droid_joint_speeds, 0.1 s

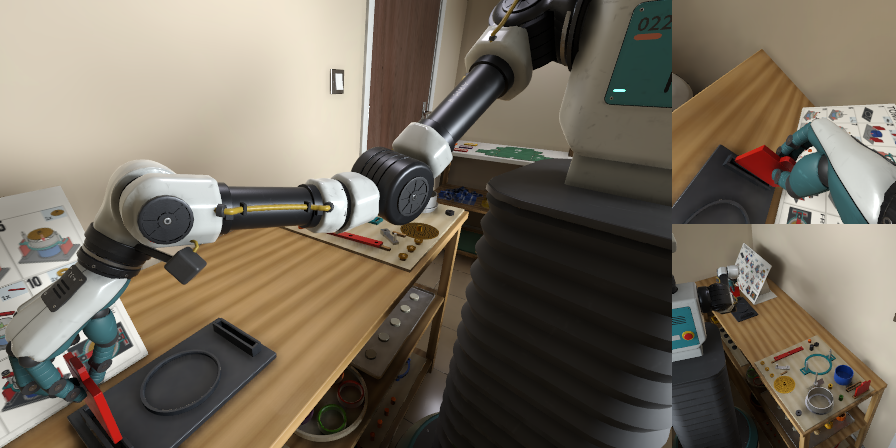R joints 44 8 57 9 -62 -21, 670 -306 112, 5 -15 -99, 98 22 1, 3, tips 15 36 124, 24 54 126, 6 55 126, -10 43 56, -22 42 51. Torso joints 389. Base. Camera 621 67 425, -59 -69 -41, -76 65 2

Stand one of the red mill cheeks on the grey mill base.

[-0.08, 0.01, 0.02, 0.07, 0.13, -0.12, 1.00, 0.000, 0.000, 0.000, 0.000, 0.000, 0.000, 0.000, 0.000, 0.000, 0.000, 0.000, 0.000, 0.000, 0.000, 0.000, 0.000, 0.000, 0.000, 0.00]
